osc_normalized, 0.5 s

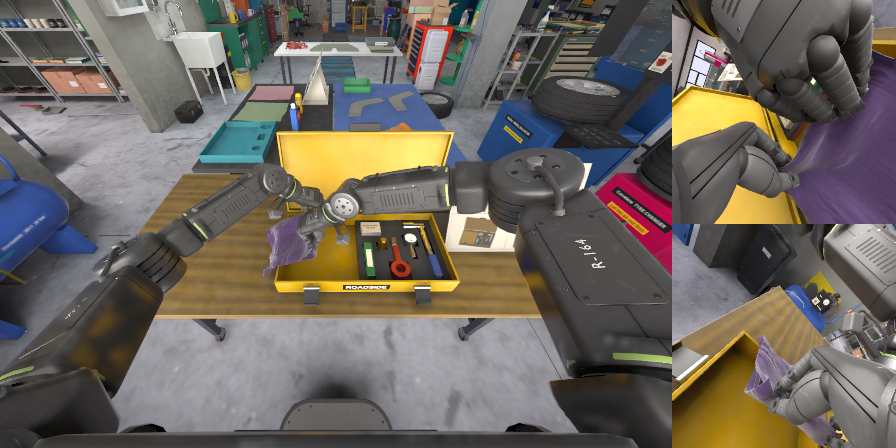R 515 68 927, 12 0 -99, 9 100 1, 0, tips 13 27 105, 18 39 104, 2 40 106, -11 39 102, -23 40 92. L 628 68 925, 31 2 -95, -7 100 0, 1, tips 13 -28 105, 19 -41 105, 5 -42 107, -11 -38 102, -24 -40 92. Base. Head 0 48. Camera 134 1 1420, 67 0 -74, 0 -100 0

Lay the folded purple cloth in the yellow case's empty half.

[0.002, -0.308, -0.306, 0.001, -0.012, 0.001, 1.00, 0.000, 0.000, 0.000, 0.000, 0.000, 0.000, 0.000, 0.000, 0.000, 0.000, 0.000, 0.000, 0.000, 0.000, 0.000, -0.003, -0.310, -0.310, 0.004, -0.031, -0.002, 1.00, 0.000, 0.000, 0.000, 0.000, 0.000, 0.000, 0.000, 0.000, 0.000, 0.000, 0.000, 0.000, 0.000, 0.000, 0.000, 0.000, 0.000, 0.000, 0.000, 0.000]
